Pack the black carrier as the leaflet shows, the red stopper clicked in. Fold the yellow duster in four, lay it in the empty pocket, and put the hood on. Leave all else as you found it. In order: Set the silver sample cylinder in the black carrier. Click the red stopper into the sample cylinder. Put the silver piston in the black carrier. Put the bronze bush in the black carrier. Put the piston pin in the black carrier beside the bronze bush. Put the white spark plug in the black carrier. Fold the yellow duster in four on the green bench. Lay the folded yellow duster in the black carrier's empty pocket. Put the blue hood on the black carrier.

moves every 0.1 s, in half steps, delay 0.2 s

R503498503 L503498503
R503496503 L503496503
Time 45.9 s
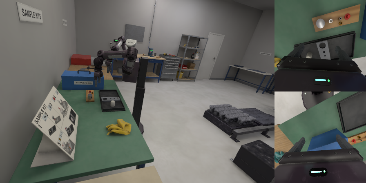C522 R428616655500600500500500400110e453522727 L421623553500600500500500600110e496539547

R501490502e497492497 L501488502e497490500
R501480502e497480497 L501480502e497480500
R503472503e497472497 L503472503e496472498
R503466503e497464497 L504464502e496466498
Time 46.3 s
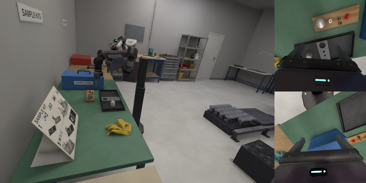C522 R428614655500600500500500400110e453522727 L421621553500600500500500600110e496538547

R503456500e500460497 L501454502e497458500
R503448500e504458499 L501448502e498456504
R503452503e503460500 L503450503e498458504
R503458503e499462498 L503456503e497460500
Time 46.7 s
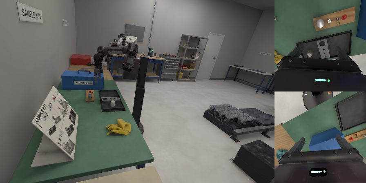C522 R428605655500600500500500400110e454514727 L421613553500600500500500600110e496530547

R503460503e497460497 L503460503e496460498
R501460502e497458497 L501460502e496460498
R503460503e497460497 L503458500e497460500
R503462503e497460497 L504460502e497460500
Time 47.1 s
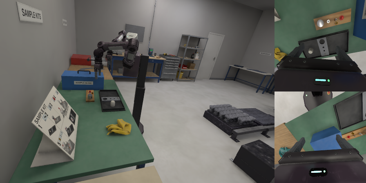C522 R428596655500600500500500400110e454505728 L421603553500600500500500600110e496521547

R503460503e499460498 L503458503e497460500
R503460503e499460498 L503458503e496460498
R503458503e499460498 L503458503e497458500
R501458502e497460497 L503460503e497460500
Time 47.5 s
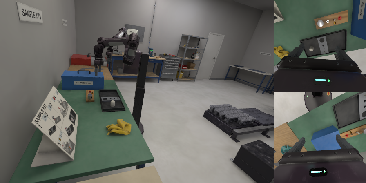C522 R428587655500600500500500400110e454496728 L421594553500600500500500600110e496512547

R503458500e500460497 L503458503e497460500
R504460502e500460497 L501458502e497460500
R503462503e497462497 L501460502e496460498
R503460503e497462497 L503460503e496460498
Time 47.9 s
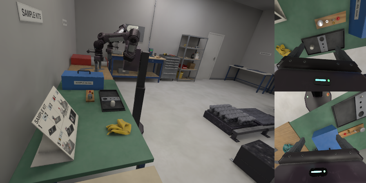C522 R428578655500600500500500400110e454487727 L421585553500600500500500600110e496503547

R503458503e499460498 L503458503e497460500
R503460503e499460498 L504458502e497460500
R503462503e497460497 L504460502e496460498
R503460503e497460497 L503458503e496460498
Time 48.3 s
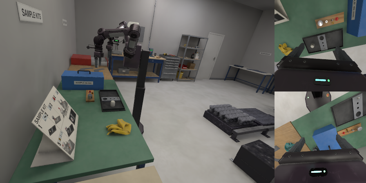C522 R428569655500600500500500400110e454478728 L421576553500600500500500600110e496494547

R503460503e497460497 L503458503e496460498
R501460502e497460497 L503460503e496460498
R503458503e497460497 L503458503e496458501
R504458502e497460497 L503458503e496458501
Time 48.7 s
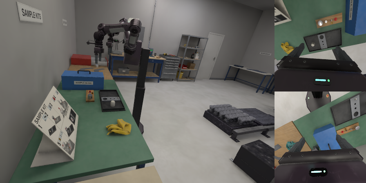C522 R428560655500600500500500400110e454469728 L421567553500600500500500600110e496485547

R504466502e496462495 L503464503e495462497
R503476503e492468494 L503476503e493470495
R503486503e495480497 L503486500e495480497
R501494502
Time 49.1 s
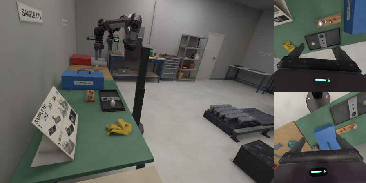C522 R428552655500600500500500400110e454460727 L421560554500600500500500600110e496477547

L503496503
hold
hold
hold
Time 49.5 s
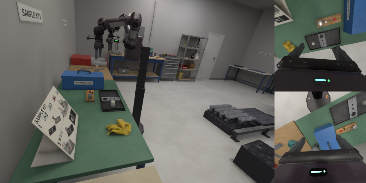C522 R427552655500600500500500400110e453458727 L421559553500600500500500600110e496474547

B500500501
B499502506
B499506516
B498510527
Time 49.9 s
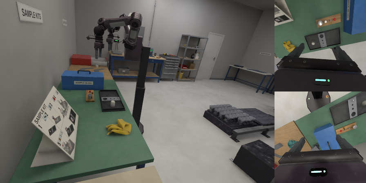C522 R428551655500600500500500400110e453458727 L422559553500600500500500600110e496474547

B497513538
B495517547
B494520555
B493522563
